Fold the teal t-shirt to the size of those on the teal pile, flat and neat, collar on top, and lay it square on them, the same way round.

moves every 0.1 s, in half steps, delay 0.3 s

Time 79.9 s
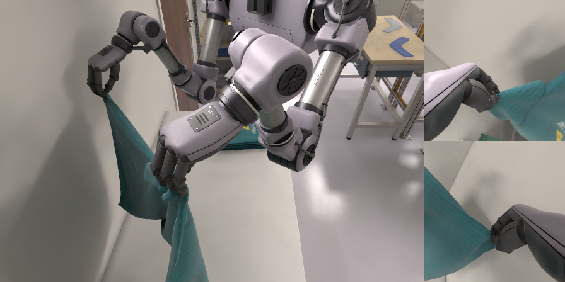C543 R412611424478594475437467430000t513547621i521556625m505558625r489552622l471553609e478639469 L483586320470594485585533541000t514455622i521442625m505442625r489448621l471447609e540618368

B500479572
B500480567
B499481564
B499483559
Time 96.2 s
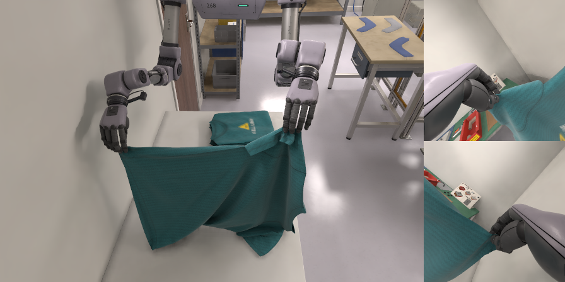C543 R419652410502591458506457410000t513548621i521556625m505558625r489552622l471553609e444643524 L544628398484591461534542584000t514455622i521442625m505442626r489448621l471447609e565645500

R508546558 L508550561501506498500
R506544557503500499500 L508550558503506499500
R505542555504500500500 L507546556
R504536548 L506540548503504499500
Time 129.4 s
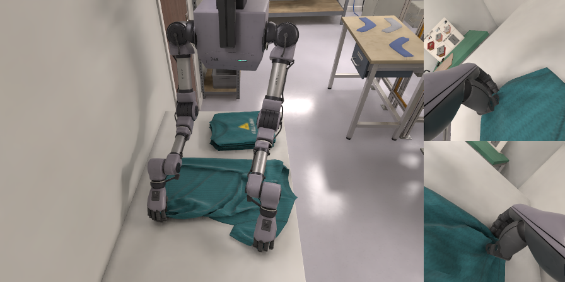C543 R429765421500600500494500400025t515528624i522567626m505568625r487567622l467568609e457697518 L529765385500600499531501595000t515455620i521442623m505440623r488440622l469440609e547690483

Rt501511497i500495498m500497499r500497500l501497500 Lt500509502i501493502m500497502r500498500
Rt502521493i499489496m500494498 Lt499503501i500496501m500499501r500501500l500501500
Rt504531486i499483494m500491497 Lt500499500i500498500r500504500l501504500
R501504503t505530483i499483493m500490496r500498500l500498500 Lt501487497i500505499m500502499r501506500l501506500
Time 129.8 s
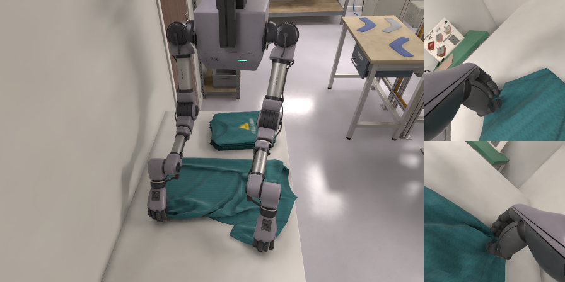C543 R429765421500600500494500400021t515530624i522565625m505566625r488564622l468565609e457697518 L529765384500600499531501595011t515466623i522441624m505438624r488437622l468436609e547690483

R499504502i499483493 L502508505t502477492i499510497m500505498l501504500
R499506502t504525487i499483494m500492498r500498500l500498500 Lt503475489i499512496m500506498
Rt503522489i499484495m500493498r500497500l500498500 Lt502484493m500505499r500502500l500502500
Rm500492498l501498500
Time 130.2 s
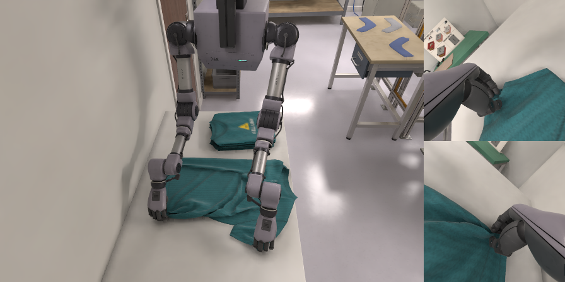C543 R430765421500600500494500400001t516544620i522559623m505560623r488560622l469561609e457697519 L529765384500600499531501595010t516464623i522440624m505439625r488441622l469440609e547690483

Rt504528484i498480492m500490496r500496499l501497500 Lt504475486i499516494m500506498
Rt505530483i498479491m500490496 L500508504t505473484i499517493m500507497r500502500l500502500
Rt505531482i498478491m500489496 Lt506469481i498520491m500508496
Rt505532481i498478490r500497500l500499500 Lt506469481i498520491
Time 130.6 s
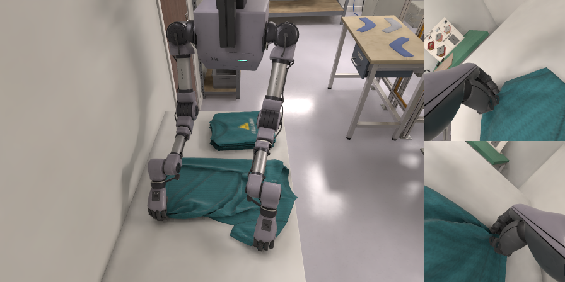C543 R429765421500600500494500400001t516543620i521558624m505559624r488558622l470558609e457697519 L529765385500600499531500595000t515456621i521443624m505444623r488444622l470443609e547690483

Ri498477490m500489495l500499500 Lm500509497r500501500l500501500
R500506504m500488495l500498500 Lt507469481i498521491r500501500l500501500
Rt505533480r500497499 L502508505t507469480m500510496l500501500
Ri498476489 Lt507468480i498522490r500502500l500501500
Rt506534480r500497499l500499500 L502508505m500510496l500502500
Rm500488494
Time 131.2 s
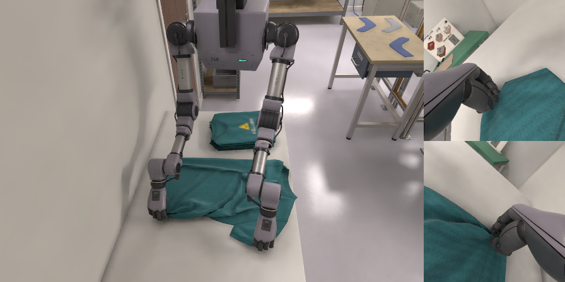C543 R429765421500600500494500400000t515543621i521558625m505558625r488556623l470555609e457697519 L529765384500600499531501595000t514454621i521444624m505444624r489446622l470445609e547690483

Rr500497499 Lt507467479
Rt505534479i498475489m500487494l500499500 Li498522489m500511495r500501500
Rr500497499
hold
Rt506535479i498475488r500497499
R501506503 L503504504
R501504503r500497499 L505500503
R501500503500500500500m500487494 L508496502500500500500
R499496502t506535478i498474488l500499500 L510490498497500501500i498523489
R497492501497500501500r500497499 L510484494
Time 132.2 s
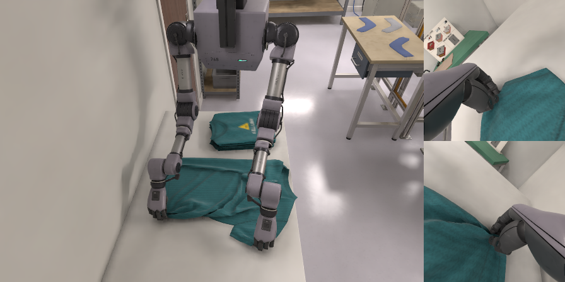C543 R429765421500600500494500400000t516543622i521558626m505558625r489554622l471553609e457697519 L529765385500600500531500595000t514454621i521444624m505444624r489449622l471447609e547690483

R496490498 L513480493497500501500
R496488495497500501500t506536478m500487494 L516480491496500503500l500501500
R494486494496500500500 L521482491495500502500
R493486496496500500500i498473487m500486493r500497500 L522482489495500502500
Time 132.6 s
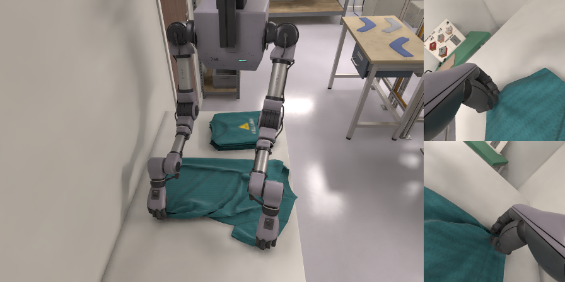C543 R429764421499600498494498400000t516543622i521559626m505558625r489553622l471552609e457697519 L531762384500600498531502595000t513453621i521444625m505444624r489449622l471447609e549691484

R493486496496500500500l500499500 L523484490494500503500
R492488494493500501500i498472487 L527484487494500503500
R490490493493500501500 L527486487495500502500
R489492494494500499500 L524488488495500502500
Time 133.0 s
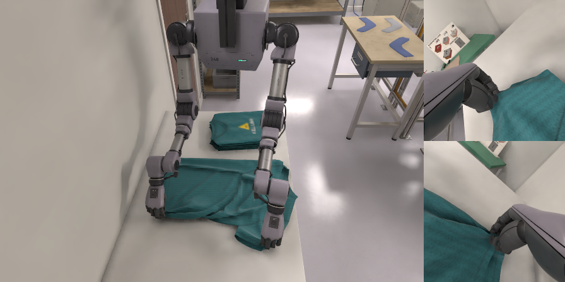C543 R428761420499600496494496400000t516544622i521559626m505558626r489553623l471552609e456698520 L535758382498600495531506595000t513453621i521445625m505444625r489449622l471448609e551692485

R490490493493500501500t506536477r500497499 L523490490495500502500
R494494494493500501500 L520492492
R495496497 L517496493497500501500
R493498496497500501500 L514498494497498501500
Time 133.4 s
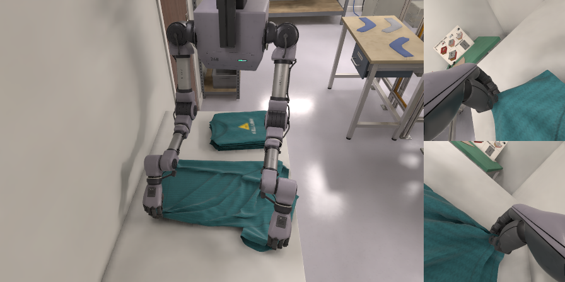C543 R426759419499600491494491401000t516544622i521559626m505558626r489552623l471551609e455698521 L541756379497599490531510594000t513453620i521445625m505444625r489449622l471448609e556692485

R495498497497500501500 L511498497497498501500
L505498498497500501500
R498500499 L503500499
hold
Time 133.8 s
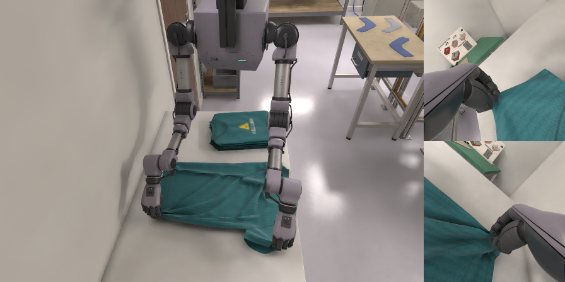C543 R425758418499599487494487401000t516544622i521559626m505558626r489552623l471551609e454698521 L544754378496599488531512594000t513453620i521444625m505444625r489449622l471448609e558693484

hold
hold
hold
hold
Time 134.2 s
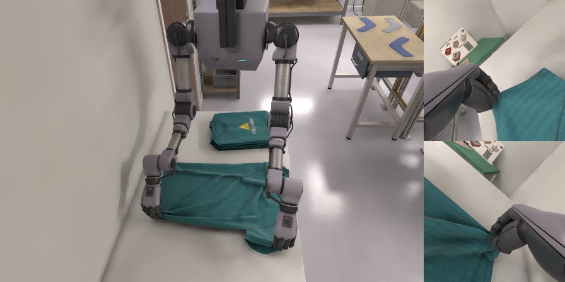C543 R424758418499599487494487401000t516544622i521559626m505558626r489552623l471551609e454698521 L545754378496599487531513594000t513453620i521445625m505444625r489449622l471448609e559693485

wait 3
R501494503498500499500 L499490506
R501490507 L501478512497502501500
R500488509497500501500 L502474517
R502488510496500500500 L504472518497502501500
R502486508 L502470517497500501500
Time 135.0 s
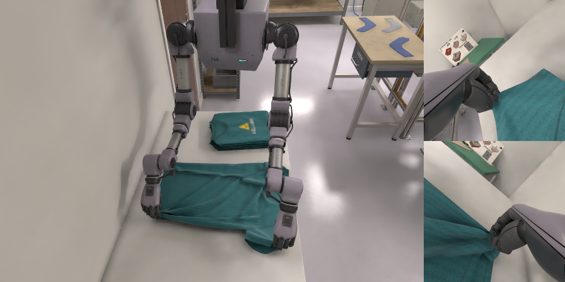C543 R424757418499599486494486401000t516544622i521559626m505558626r489552623l471551609e454698522 L545753378495599487531513594000t513453620i521445625m505444625r489449622l471448609e559693485

R500486509497500501500 L503470520497500501500
R501484512496500500500 L503468524497502501500
R501484514 L503466529497502501500
R502484517496500500500 L503464533497502501500
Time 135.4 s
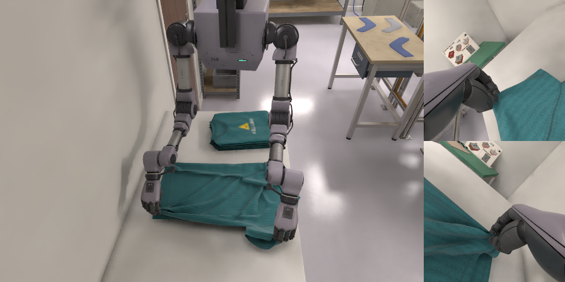C543 R425754420499599484494484401000t516544622i521559626m505558626r489552623l471551609e455699525 L545747382495599485532516594000t513453620i521445625m505444625r489449622l471448609e561696491

R502482517496500500500 L504464536495502502500
R503482520496500500500 L505466541495504502500
R501484523496500500500 L507466547
R501484528496500500500 L506466553497502501500
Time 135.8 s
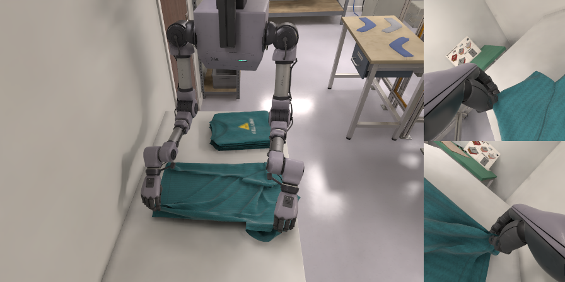C543 R425750423499598481494481402000t516544622i521559626m505558626r489552623l471551609e455701530 L546739389494598482533519593000t513453620i521445625m505444625r489449622l471448609e563699498

R504482531 L506466562496502503500
R504484536496500500500 L506468569496504503500
R505484537 L509472573496504503500
R504488539496500500500 L509478577496504503500
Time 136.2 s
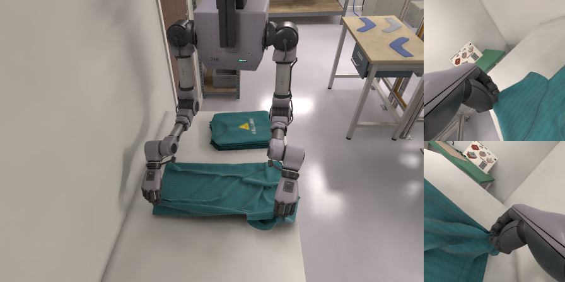C543 R425746428499597478494478403000t516544622i521559626m505558626r489552623l471551609e456702536 L547731399493598479534522591000t513453620i521445625m505444625r489449622l471448609e565702509

R504492539496500500500 L507486581
R505500541496500500500 L508500583497504501500
R504504543496500500500 L507510585496504503500
R504510543496500500500 L508522583496504503500
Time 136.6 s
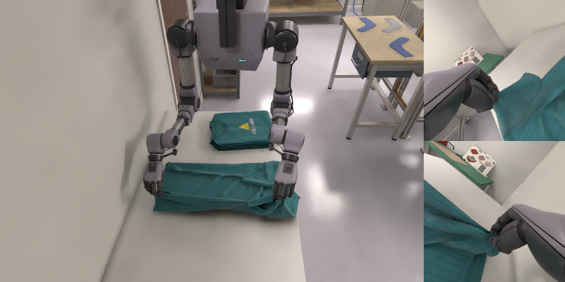C543 R426743436499597474494474404000t516544622i521559626m505558626r489552623l471551609e458703545 L549725415491597476536525590000t513453620i521445625m505444625r489449622l471448609e569703524

R504512540496500500500 L509528582496504503500
R503514538496498500500 L507534576496504503500
R505514534 L506536569496502503500
R504514531497500501500 L505536559
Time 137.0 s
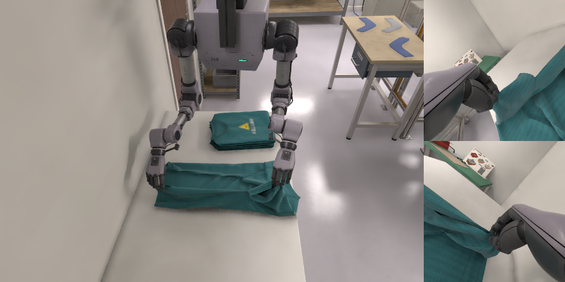C543 R427744445499596471494471404000t516544622i521559626m505558626r489552623l471551609e459703555 L550728433489596474538528588000t513453620i521445625m505444625r489449622l471448609e573701543

R502514526 L504534548497500501500
R502518522497500501500 L504536539
R500518521497500501500 L504540536499500502500
R501518519 L502538530499500502500
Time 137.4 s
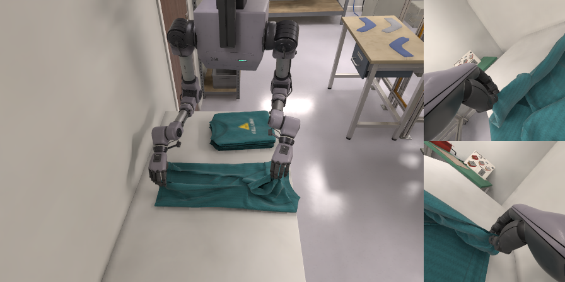C543 R428747452499595469494469405000t516544622i521559626m505558626r489552623l471551609e459703564 L552735447488595472539531587000t513453620i521445625m505444625r489449622l471448609e575696560

R503518515498500499500 L501538528497500501500
R501518514498500499500 L501536523
R501516512497500501500 L500534521499500502500
R502516510 L501532516
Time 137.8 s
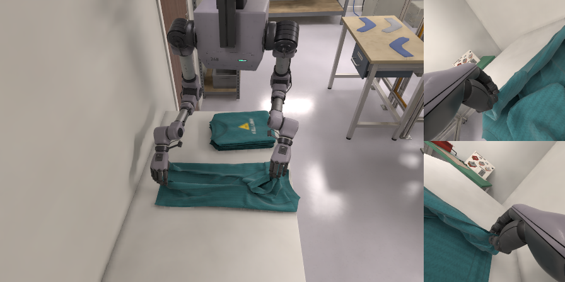C543 R429751456498595467495467406000t516544622i522559627m505558626r489552623l471551609e459702568 L552744455487595470539532586000t513453620i521445625m505444625r489449622l471448609e575692568

R502516510 L501530514
R500514509m500485493 L502528513
R501512507498500499500 L501526512
R500508504 L501516507
